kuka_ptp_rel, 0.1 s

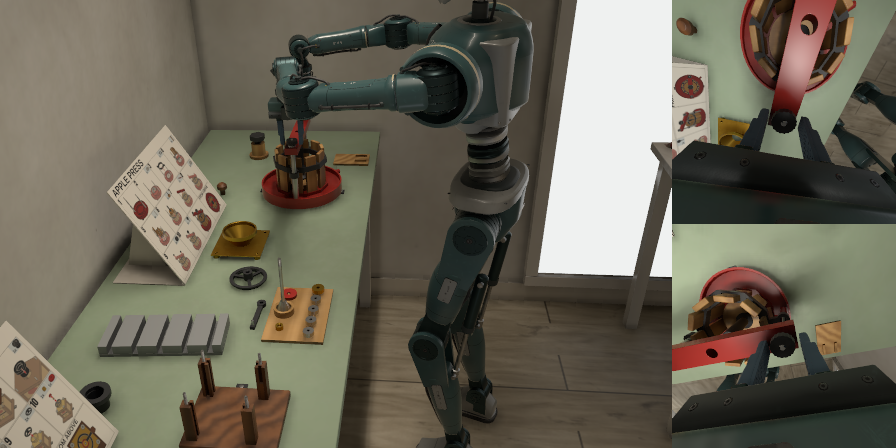R joints 84 17 -90 50 -93 86 13, 608 -150 222, -1 0 -100, 36 -93 -1, 42. L joints 82 15 -88 71 -96 87 -13, 534 54 224, -1 0 -100, -93 -37 1, 42. Torso joints 495. Base. Camera -395 1560 973, 40 -76 -51, -89 -45 -4

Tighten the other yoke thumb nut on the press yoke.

R: PTP_REL {A1 0.00, A2 -0.18, A3 0.03, A4 -0.61, A5 0.26, A6 -0.04, A7 -12.85}
L: PTP_REL {A1 -0.26, A2 0.15, A3 0.43, A4 0.19, A5 -0.34, A6 0.06, A7 12.54}
